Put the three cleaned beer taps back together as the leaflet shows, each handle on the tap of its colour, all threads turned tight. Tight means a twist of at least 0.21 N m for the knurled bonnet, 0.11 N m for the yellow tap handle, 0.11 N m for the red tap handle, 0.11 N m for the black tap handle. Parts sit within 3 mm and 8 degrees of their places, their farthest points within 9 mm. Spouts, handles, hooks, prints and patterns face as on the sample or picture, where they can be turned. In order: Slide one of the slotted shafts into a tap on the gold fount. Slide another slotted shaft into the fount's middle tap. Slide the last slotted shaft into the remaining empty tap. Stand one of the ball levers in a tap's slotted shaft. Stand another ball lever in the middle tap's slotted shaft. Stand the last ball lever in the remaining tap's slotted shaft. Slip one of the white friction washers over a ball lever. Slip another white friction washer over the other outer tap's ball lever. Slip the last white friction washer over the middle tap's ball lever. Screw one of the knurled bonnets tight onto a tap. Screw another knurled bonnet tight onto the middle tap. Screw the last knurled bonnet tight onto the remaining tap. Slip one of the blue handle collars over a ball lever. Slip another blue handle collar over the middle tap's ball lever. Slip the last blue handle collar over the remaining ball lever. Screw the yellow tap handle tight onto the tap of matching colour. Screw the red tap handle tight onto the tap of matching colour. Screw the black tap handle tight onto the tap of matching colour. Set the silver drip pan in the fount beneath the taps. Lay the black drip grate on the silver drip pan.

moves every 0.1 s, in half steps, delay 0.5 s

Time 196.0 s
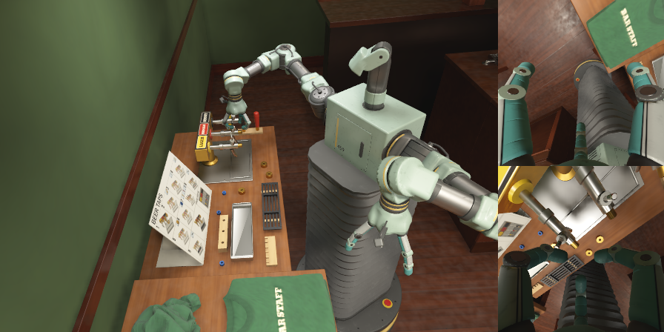C540 R467734592499600501593500537043t500470632i525515632m474515632e525668634 L567688387500600500400500503142t500582647i571459647m429459647e629656369

R490608420500452500500
R488612428500452500500
R486616436498452500500
R485618446498452502500
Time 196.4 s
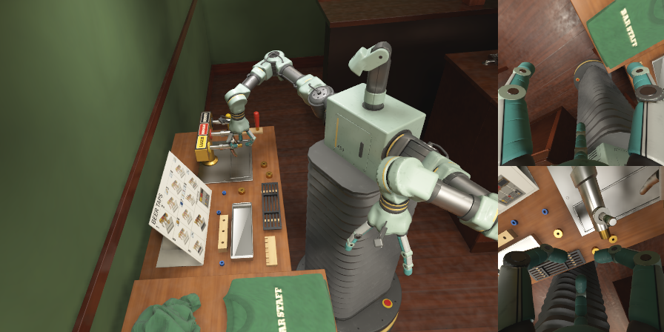C540 R469747574500600500580500561043t500470632i525515632m474515632e514673629 L567688387500600500400500503142t500582647i571459647m429459647e629656369

R487610460500456502500
R491598472500462502500
R496576484500472500500e475538469
R498554492500480500500e481524476
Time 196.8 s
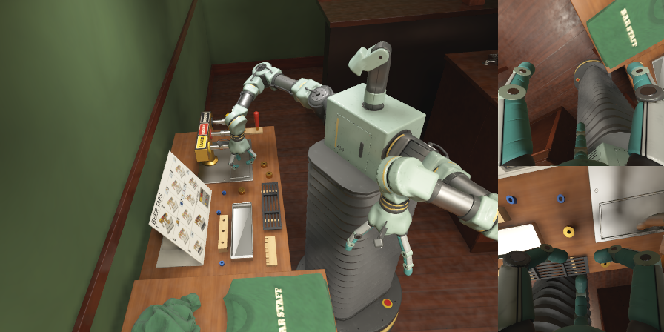C540 R467765561501600501560499580043t500470632i525515632m474515632e500683621 L567688387500600500400500503142t500582647i571459647m429459647e630656369

R500530498
R500512498500494502500
hold
hold
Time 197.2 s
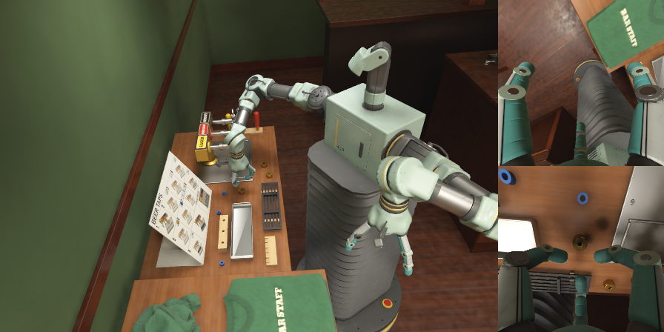C540 R465783555500600500539499592043t500470632i525515632m474515632e493693613 L567688387500600500400500503142t500582647i571459647m429459647e630656369

R502498502
hold
hold
hold
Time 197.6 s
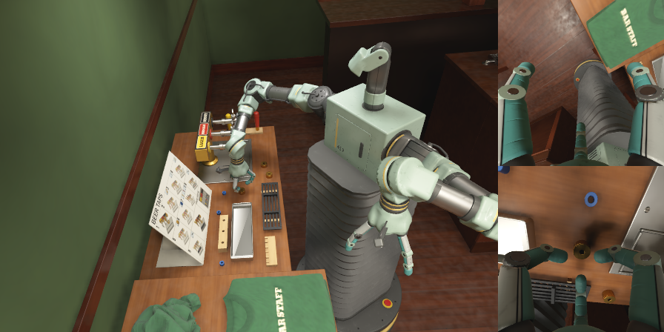C540 R465788554500600501533499594043t500470632i525515632m474515632e491696610 L567688387500600500400500503142t500582647i571459647m429459647e630656369

R504518502
R506538504498500500500
R506552504
R504550502
R504540500
R502530500500500500500
R502518502
